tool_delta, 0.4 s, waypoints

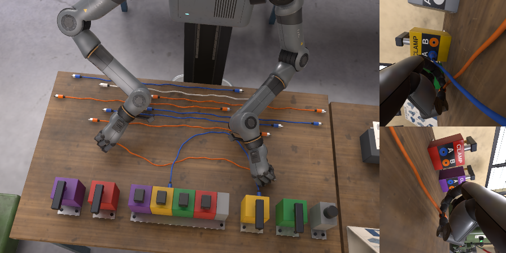R -291 1203 502, -67 74 0, -26 -23 -94, 1, tips 16 33 107, 25 57 109, 6 44 71, -13 40 63. L 308 1213 371, 65 71 -27, 19 19 96, 0, tips 15 -33 107, 25 -55 110, 6 -44 70, -13 -40 61. Base. Camera 1234, 2 90 43, 100 -2 0

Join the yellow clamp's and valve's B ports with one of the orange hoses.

R532521436464520467499t503512495i499487492m500500496r500500496 L495488464523500537499t504490496i499512493m500500495r500499496 B500500500
